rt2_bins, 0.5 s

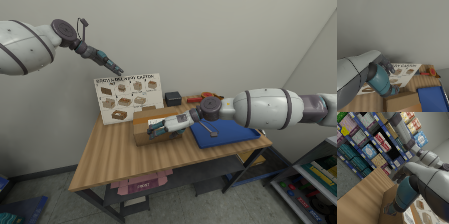R 579 5 116, 19 51 -84, -30 84 45, 92, tips 21 2 153, 30 114 155, 6 114 154. L 897 246 329, -20 -79 -58, -85 -16 50, 44, tips 21 -25 153, 30 -90 155, 6 -90 154. Base. Camera 226 -5 535, 79 -4 -62, -6 -100 0

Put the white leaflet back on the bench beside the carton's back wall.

0 141 131 91 128 128 129 58 128 128 128 128 128 128 128 128 128 173 134 129 128 128 129 160 128 128 128 128 128 128 128 128 128 128 128 128
